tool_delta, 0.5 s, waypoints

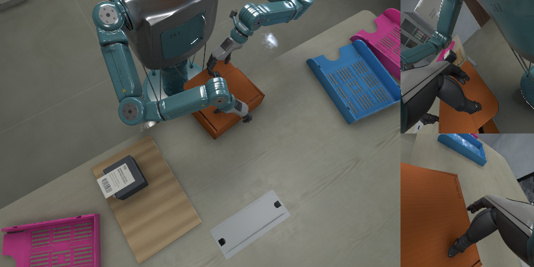R 121 909 400, -19 98 8, 97 20 -14, 96, tips 15 -13 123, 21 103 125, 4 106 125. L 74 864 589, -4 100 -6, 79 7 61, 63, tips 15 -8 125, 21 -86 126, 4 -86 126. Base. Camera 1744, 0 94 33, 100 0 0

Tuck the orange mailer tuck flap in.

R501501503496500500500t503504502i500504498m500500500 L524464557492495513501t500500500i500501500m500500500
